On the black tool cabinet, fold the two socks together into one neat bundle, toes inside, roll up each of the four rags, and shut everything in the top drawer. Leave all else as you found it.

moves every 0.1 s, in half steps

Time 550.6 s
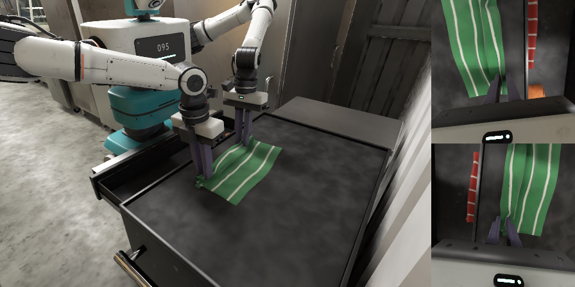C532 R492606376509599504578495438016e418520348 L521606417499599490419505558016e540507489

R507504492499500498494 L507506497499500498494
R505502493499500498500 L506506495
R506502495499500498495 L507506497500500497494
R506502495497500497495 L507504497500500497494
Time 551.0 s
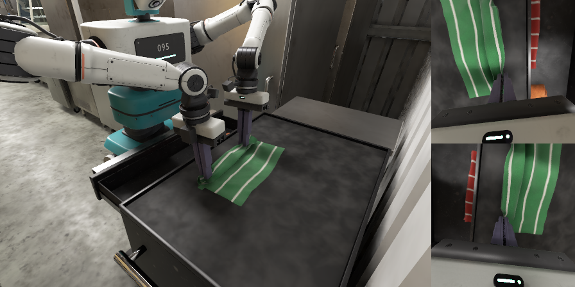C532 R493606375511599503578493438003e418520348 L522606416501599489419507558004e540507489

R503502495 L506506498499500498500
R502502496
L503504500
hold
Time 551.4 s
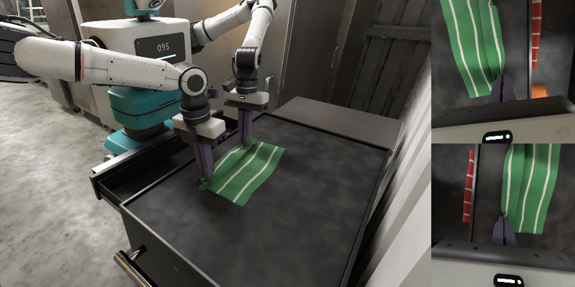C532 R493606375512599502578492438003e417520348 L523606416501599488419508558004e540507489

hold
hold
R489494509504502505500 L495496507502504506500
R477488519509502508500 L484488515506508511500
R462486533513500513500 L472484525508506514500
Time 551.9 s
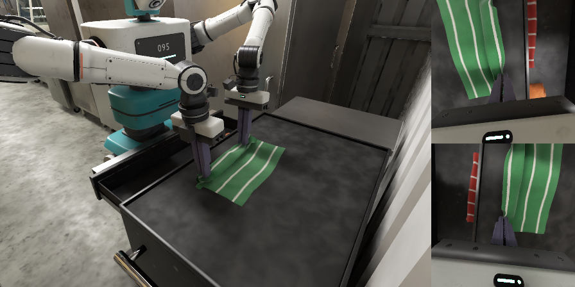C532 R491605377509599505578496438003e416520348 L521605417497599490420503560004e541507490

R450486540515500516500 L464484529511504517500
R459488533517500517500 L470488524513504520500
R475488520516500520500 L481490515518502522500
R490488510519500523500 L492488506519500523500
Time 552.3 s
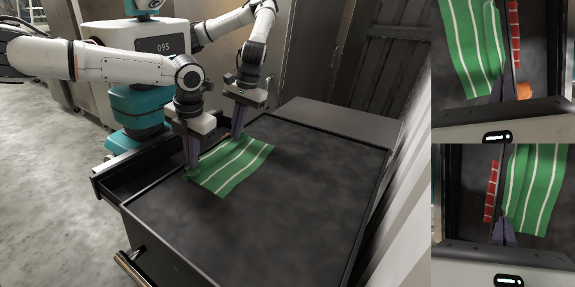C532 R482602384496599516577514438003e416521348 L515602422483598500423486562004e543511491

R497484503520500525500 L498486501520500525500
R500484500520500525500 L500486500520500525500
R504486499520500525500 L502488499520500525500
R505492496520500525500 L503492497520500522500
